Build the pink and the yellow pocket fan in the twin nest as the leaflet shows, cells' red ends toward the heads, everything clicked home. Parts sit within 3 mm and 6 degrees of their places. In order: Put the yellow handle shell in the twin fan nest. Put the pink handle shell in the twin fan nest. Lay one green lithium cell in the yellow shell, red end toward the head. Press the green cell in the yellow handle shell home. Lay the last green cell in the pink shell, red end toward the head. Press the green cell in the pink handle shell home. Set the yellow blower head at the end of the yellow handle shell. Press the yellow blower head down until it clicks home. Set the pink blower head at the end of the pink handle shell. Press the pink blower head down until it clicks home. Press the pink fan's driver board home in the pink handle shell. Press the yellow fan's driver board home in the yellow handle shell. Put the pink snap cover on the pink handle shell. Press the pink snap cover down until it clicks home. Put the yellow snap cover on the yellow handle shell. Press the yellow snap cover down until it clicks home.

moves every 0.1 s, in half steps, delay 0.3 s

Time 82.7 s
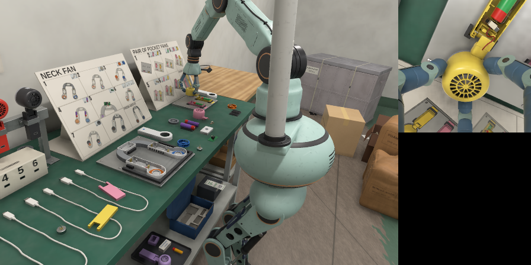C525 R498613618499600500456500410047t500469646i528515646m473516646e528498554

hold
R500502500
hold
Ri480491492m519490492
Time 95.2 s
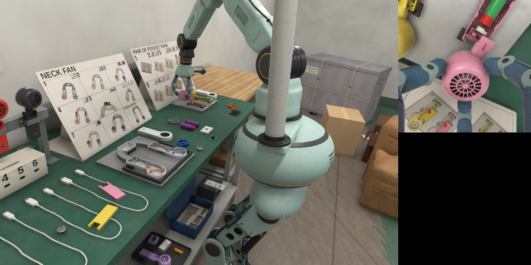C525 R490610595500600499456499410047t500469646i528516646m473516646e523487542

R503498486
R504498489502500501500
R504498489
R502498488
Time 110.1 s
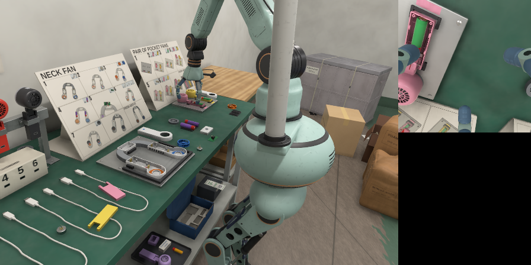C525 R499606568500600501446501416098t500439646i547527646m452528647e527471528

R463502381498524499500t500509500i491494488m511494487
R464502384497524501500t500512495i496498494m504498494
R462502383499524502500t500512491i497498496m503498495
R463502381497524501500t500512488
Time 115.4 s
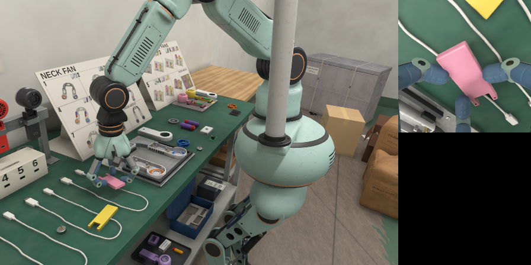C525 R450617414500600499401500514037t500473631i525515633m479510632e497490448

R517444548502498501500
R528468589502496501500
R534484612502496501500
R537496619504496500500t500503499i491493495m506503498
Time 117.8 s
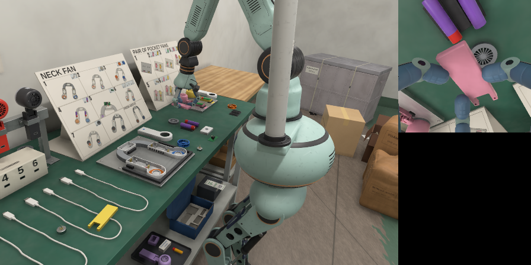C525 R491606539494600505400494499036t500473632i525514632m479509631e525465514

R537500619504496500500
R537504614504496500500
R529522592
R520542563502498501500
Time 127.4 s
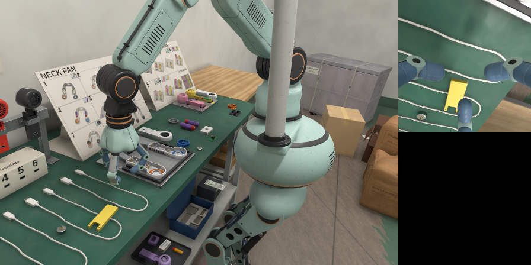C525 R456608406500600501586500448047t500468633i527516633m473516633e503483447

R491500467498488499500
R498500492497496501500
hold
hold
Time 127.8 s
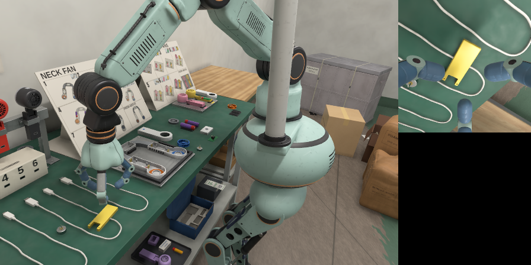C525 R452608391500600501595500468047t500468633i527516633m473516633e502492437

R502528488
R504556480
R504564484
R502560492
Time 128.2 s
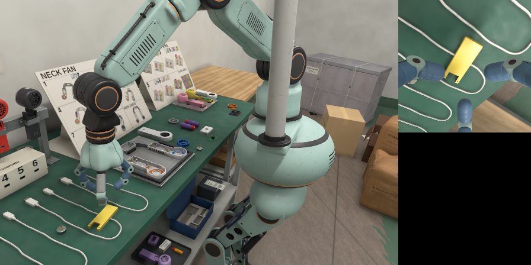C525 R452608390500600500595500469047t500468633i527516633m473516633e502492436

R501546498
R502532501
R500516500
R500504500
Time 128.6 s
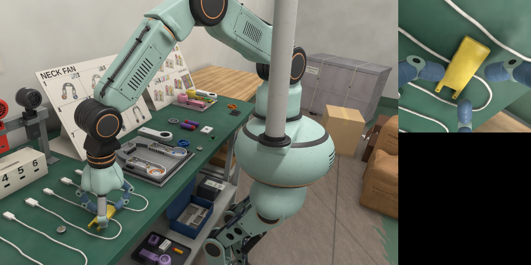C525 R453623387500600500595500469047t500468633i527516633m473516633e499501432

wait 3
R500504500
R500506500500498500500
R500500500500500500500
hold
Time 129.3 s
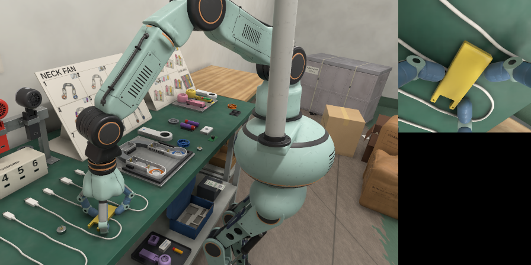C525 R453626387500600500595500469047t500468633i527515632m473516633e498504431

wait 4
Rt500505500i496498500m504497500
Rt500510500
Rt500506500i496498500m504497500
Rt500502499i499499499m501499499
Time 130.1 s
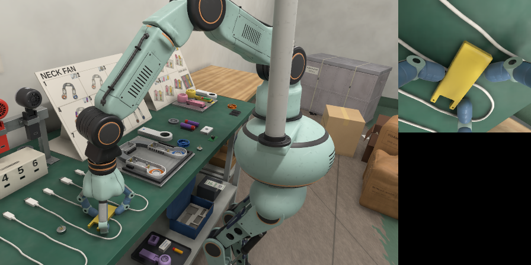C525 R453626387500600500595500469047t500468633i527516632m473516633e498504431

R500502500t500503497i496496497m504496497
Rt500506496i494494496m507495496
R500498500i494494496m507495496
R500488500500498500500i495495497m505495497
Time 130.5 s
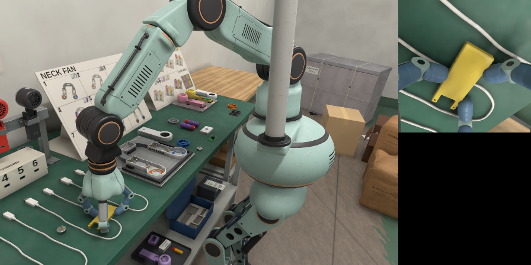C525 R453625387500600500595500469042t500472634i525516633m475515633e498504431

R500474500i497495498m503495498
R500462500m501495499
R502458501
R500472500
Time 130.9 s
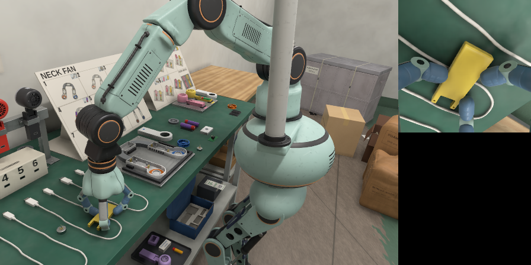C525 R453624387500600500595500470037t500472633i521514631m480515631e498503431

R500490500
hold
Rt500507497i499494499m500494499
R500494500
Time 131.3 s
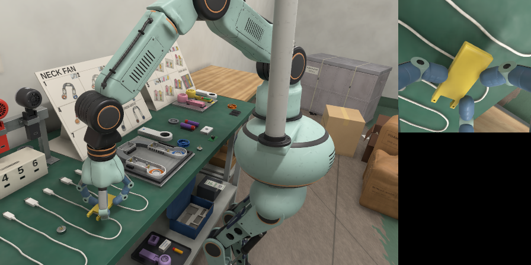C525 R453617387500600500595500470036t500472633i521514631m480514631e500498433

R499468502i497496498m503496498
R501442510502502501500
R514448549500510500500
R527468592500520500500
R532484616500526500500
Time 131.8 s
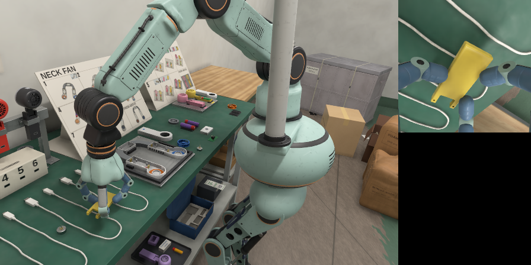C525 R453614387500600500595500470036t500472633i521514631m480514631e501496434

R533496621500528500500
R535500622500528500500
R535500622501526498500
R534500624501526498500
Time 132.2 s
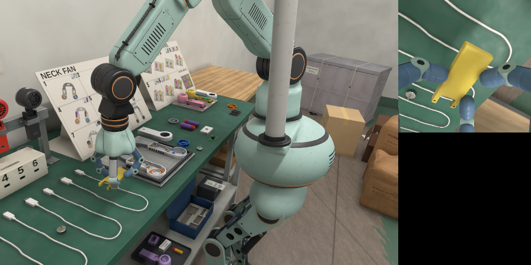C525 R456606400499600500592501460036t500472633i520515631m481515631e505482445

R533500626500528500500
R533500621500526500500
R535500622500526500500
R534498624501528498500
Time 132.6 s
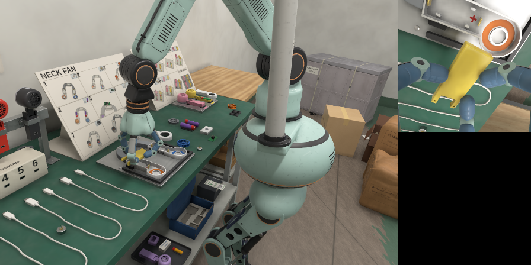C525 R465606431499600499580500440035t500472633i520515631m481515631e508473460

R532498623501528498500
R534500624500526500500
R534500624500526500500
R532500623501528498500
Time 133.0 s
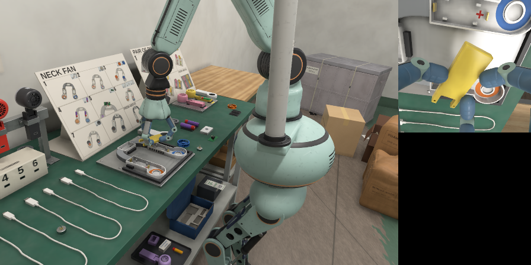C525 R473605458498600498566500425035t500472632i520515631m481515631e512466474

R532500620501528498500
R532498620500526500500
R533500621500526500500
R533500626503526499500
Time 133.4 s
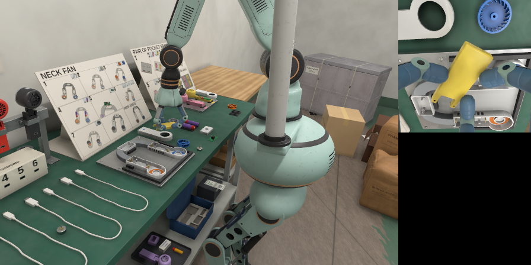C525 R481605485498600497549498413035t500472632i519515631m481515631e517463489

R534500624503526499500
R532500623501526498500
R533500626501526498500
R533500626501528498500
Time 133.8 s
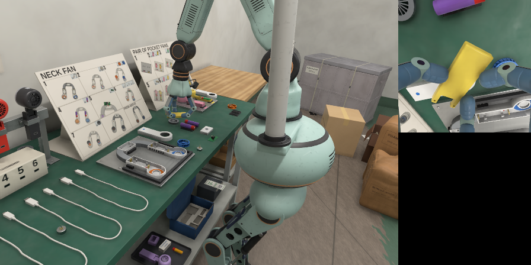C525 R487605508497600496532498405035t500472632i519515631m481515631e522463502

R533500626501528498500
R534500624500526500500
R534500624500526500500
R534500624499526497500
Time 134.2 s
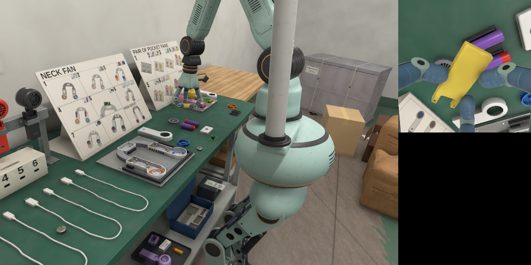C525 R496605538497600497510497401035t500472632i519515631m481515631e526465514

R533500626499528497500
R532500623501528498500
R533500621501526498500
R534500624500526500500
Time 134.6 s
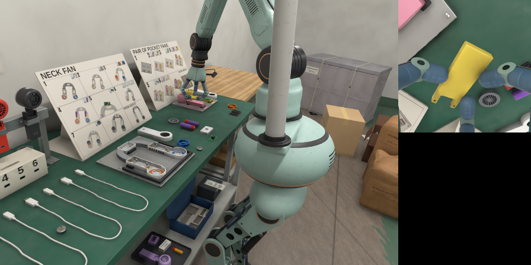C525 R504605565496600496489495401035t500472632i519515631m481515631e530469528

R533504619500526500500
R526522597500522500500
R519540565501514498500
R508548534501506498500
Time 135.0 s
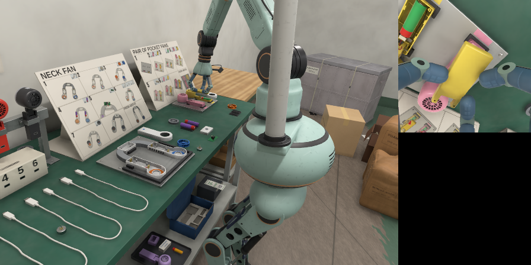C525 R510605588496600495472494404035t500472633i519515631m481515631e535478541

R501544510
R498528499
hold
hold
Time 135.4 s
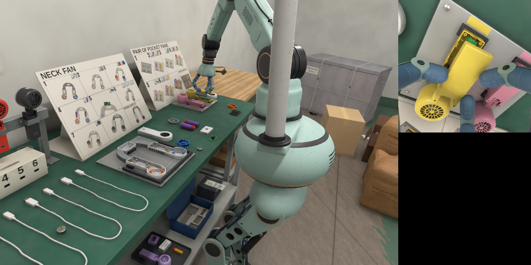C525 R516612607496600495458493409035t500472633i519515631m481515631e536489552

R500500500
hold
R500506500500502500500
R500510500
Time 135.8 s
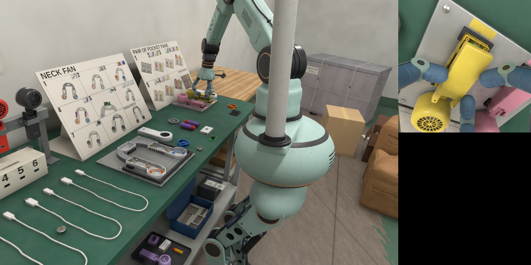C525 R515616607496600495458494409035t500472633i519515631m481515631e536491553

R502510501
R503510499501500503500
R501512498
R500512500
R499508502
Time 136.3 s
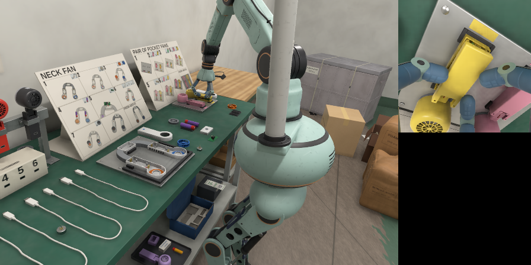C525 R515617608496600495457494410035t500472633i519515631m481515631e536492554

hold
hold
Rt500505498i499497499m501497499
Rt500502500i500499500m500499500
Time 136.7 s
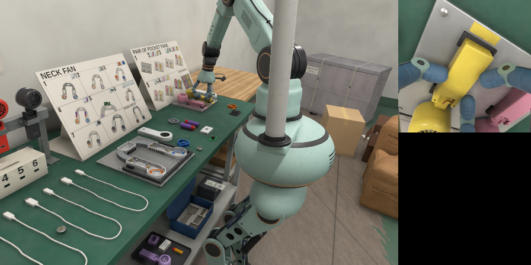C525 R516619607495600496457494410035t500472633i519515630m481515631e536493554

Rt500499500i501500500m499501500
Rt500497500i503502500m497502500
Rt500495499i504502500m496502500
hold
R500498500501500498500t500498500m497501501
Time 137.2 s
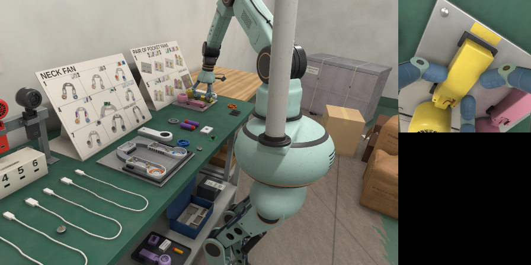C525 R516619608495600496457494410036t500471633i519515630m481515630e536493554

R501484498506500494500t500501500i503500501m496500501
R498472499509500491500i503499502m496499501
R498480499t500501500i503499502m497499501
R498494499i502499501m498499501
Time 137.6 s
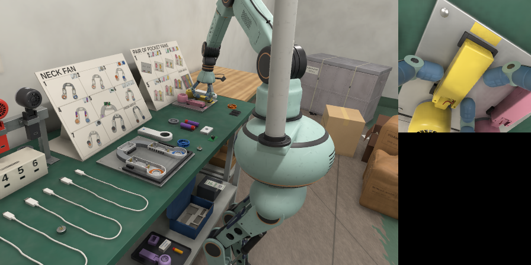C525 R516619608496600496457495410044t500467632i523517630m477517631e535493554

Ri502500501
hold
Rt500505500i496497500m504497500
Rt500511500i490494500m510494500
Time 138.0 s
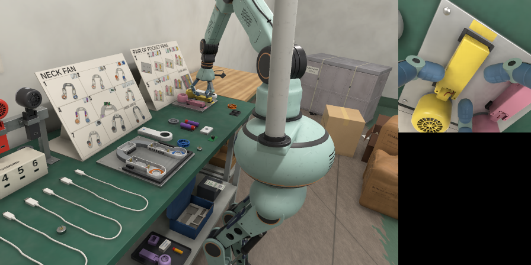C525 R516616607499600500457500410046t500468632i526516632m474516632e535489551

R502502501501500498500i490494500m510494500
Rt500511500i490494500m510494500
R501502503t500499499i499499499m501499499
Rt500501499i497498498m503498498
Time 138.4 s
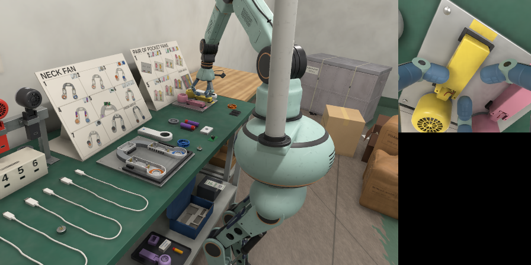C525 R516616607499600500457500410033t500476633i521512633m479512632e535489551

Rt500502500i497498500m503498500
R502502501m503498501
Rt500504501
Rt500501500i499500500m501500500
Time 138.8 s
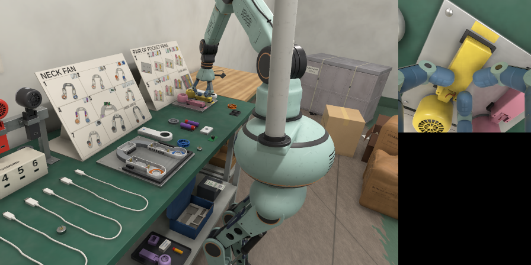C525 R516616608500600500457500410021t500480632i516509631m485509631e534490552

R499502502t500503499i496498498m504498498
R499506502t500501499i499499499m501499499
R502510501t500502499i497498498m503498498
R502514501t500501501i502501501m498501501
R500518500
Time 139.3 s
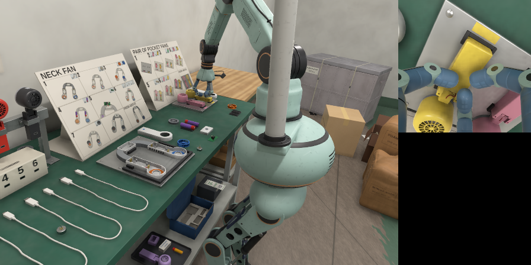C525 R516616608500600500457500410014t500484632i512507632m488507632e534490552

R499520497
R499526497t500499502i502501502m497501502
R499526497t500498503i503501503m497501503
R501522498t500499502i501500502m499500502
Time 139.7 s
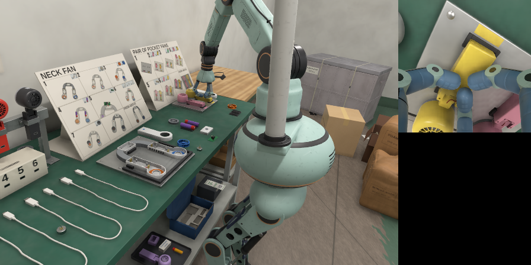C525 R516618609500600501457500410010t500486631i511506631m489506631e534491553

R501510498t500501501i498499500m502498500
R499496497t500503499i496497498m505497498
R499486497
R500478500t500497502i503502503m496502503
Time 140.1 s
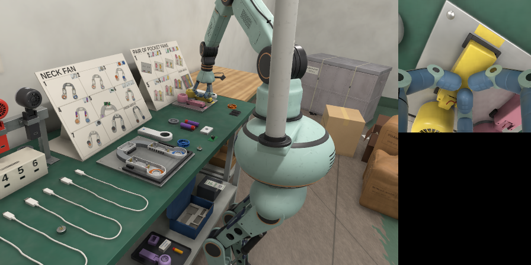C525 R516619609500600501457501410009t500487630i511507630m489507630e534492553

R500486500t500496503
hold
R500500500
hold
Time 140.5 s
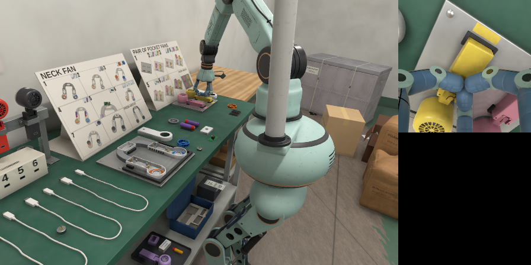C525 R516616608500600500457500410004t500489630i509505629m492504629e535490552

R500492500t500491500i508504500m493504500
R500468500t500481502i518510503m483510503
R503440499t500480508i524513513m477514513
R509416496t500481512
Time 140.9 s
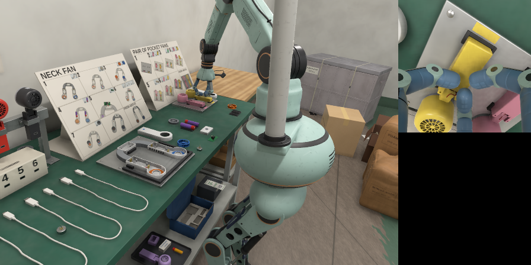C525 R516616608500600500457500410013t500486632i512507632m488507632e535490552

R517404491
R523408488
R525420489
R521438491t500499500
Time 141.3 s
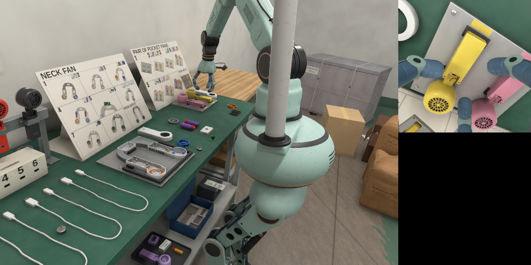C525 R517603608500600501457501410061t500464640i534520643m466520643e537482547

R516456493t500499500
R509478496
hold
R499500502
